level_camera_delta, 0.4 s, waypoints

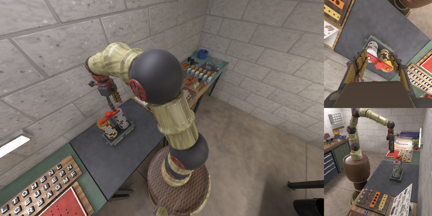R -301 545 456, -1 100 0, -6 0 -100, 64. Base. Camera 961, 0 79 62, 100 0 0

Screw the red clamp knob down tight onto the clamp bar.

R517496500500500499500 B500500500
